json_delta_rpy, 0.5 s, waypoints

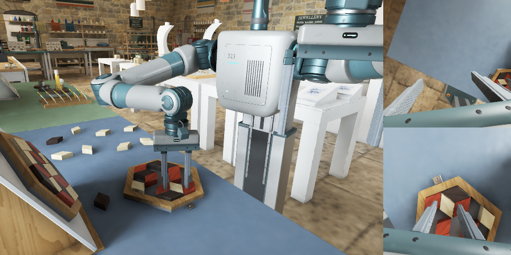R 477 -1 40, 0 0 -100, 75 -66 0, 53. L 506 381 315, 0 0 -100, 40 -92 0, 128. Base. Camera 956 476 458, -71 -62 -33, -66 75 2

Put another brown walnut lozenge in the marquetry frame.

{"right": {"position": {"x": 3.6, "y": -28.0, "z": 27.1}}, "left": {"position": {"x": -0.1, "y": -0.1, "z": 0.0}, "rotation": {"roll": 0.1, "pitch": 0.0, "yaw": 0.0}}}
